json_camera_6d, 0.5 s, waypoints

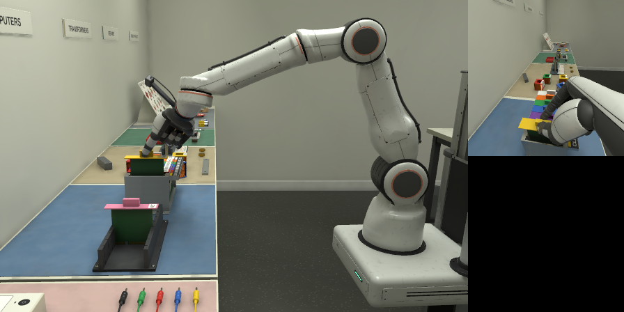R -256 -20 1218, -61 74 28, 8 -30 95, 0, tips 22 53 177, 23 78 179, 9 64 89, -14 61 79, -31 60 72. Camera 492, 2 -97 -26
{"arm": {"position": [-0.256, -0.020, 1.218], "rotation": [-0.791, -0.599, -0.120, 0.081, -0.298, 0.951], "gripper": 0.000, "thumb": [0.022, 0.053, 0.177], "index": [0.023, 0.078, 0.179], "middle": [0.009, 0.064, 0.089], "ring": [-0.014, 0.061, 0.079], "little": [-0.031, 0.060, 0.072]}}

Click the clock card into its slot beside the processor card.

{"arm": {"position": [-0.256, 0.031, 1.231], "rotation": [-0.788, -0.589, -0.179, 0.080, -0.386, 0.919], "gripper": 0.000, "thumb": [0.023, 0.068, 0.171], "index": [0.025, 0.063, 0.173], "middle": [0.009, 0.064, 0.088], "ring": [-0.014, 0.062, 0.079], "little": [-0.030, 0.059, 0.072]}}
